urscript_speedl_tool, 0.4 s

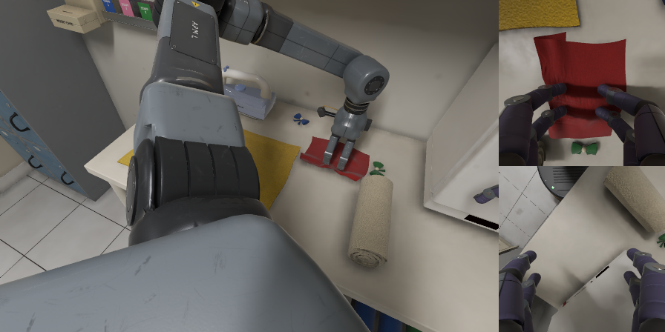R 495 405 201, 0 100 0, -32 0 95, 151, tips 22 -87 176, 22 87 176, -22 87 176, -22 -87 176. L 278 585 558, 0 100 -1, 48 0 88, 52, tips 22 35 176, 22 -36 176, -22 -37 176, -22 35 176. Head 71 49. Camera 603, 0 75 66, 100 0 0

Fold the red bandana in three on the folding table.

speedl(in_tool([0.000, 0.000, 0.000, 0.00, 0.00, 0.00]), a=5) # right
rq_move(0) # right
set_thumb([0.000, 0.000, 0.000]) # right
set_index([0.000, 0.000, 0.000]) # right
set_middle([0.000, 0.000, 0.000]) # right
set_ring([0.000, 0.000, 0.000]) # right
speedl(in_tool([0.012, 0.115, 0.000, 0.00, -0.01, -0.04]), a=5) # left
rq_move(166) # left
set_thumb([0.000, 0.000, 0.000]) # left
set_index([0.000, 0.000, 0.000]) # left
set_middle([0.000, 0.000, 0.000]) # left
set_ring([0.000, 0.000, 0.000]) # left
set_head([0.00, 0.00])
